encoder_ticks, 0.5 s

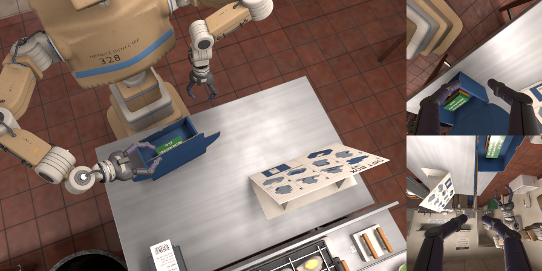R joints 111 33 -107 73 -28 54 -12, 501 -85 1167, -2 87 -50, -100 -1 2, 26, tips 0 -21 147, 0 21 147. L joints 117 32 -112 141 -66 -10 63, 322 190 968, 27 -13 -96, 68 73 9, 50, tips 0 34 146, 0 -33 147. Torso joints 517. Base. Camera 783 -83 2081, -27 17 -95, 50 87 1
3310,2424,835,2876,1734,2668,1916,26,0,-21,147,0,21,147,3375,2414,770,3657,1301,1936,2761,50,0,34,146,0,-33,147,517,0,0,2048

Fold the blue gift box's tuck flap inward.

3309,2425,835,2878,1734,2666,1916,26,0,-21,147,0,21,147,3269,2594,798,3565,1456,1959,2292,50,0,33,146,0,-33,147,517,0,0,2048
